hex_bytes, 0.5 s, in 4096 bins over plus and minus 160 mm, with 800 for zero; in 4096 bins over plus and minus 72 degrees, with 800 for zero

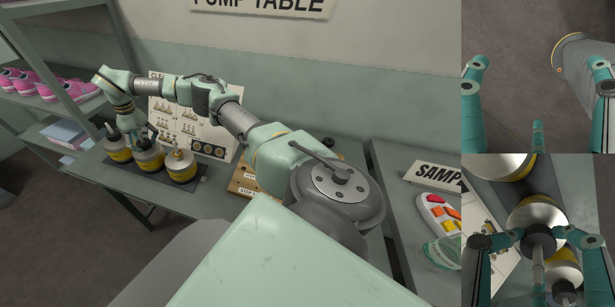R -333 459 464, 0 100 0, -95 0 -31, 45, tips 0 -30 146, 27 14 146, -26 17 146. L -455 378 -198, 0 100 0, 35 0 94, 142, tips 0 82 147, 71 -41 147, -71 -41 147. Base. Head -50 48. Camera 566, 0 74 67, 100 0 0

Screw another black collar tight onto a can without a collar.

8058097FA80A7FA56B93680077D80686085080678F82880A800800800800800800000800800800800800800800800800800800800800800
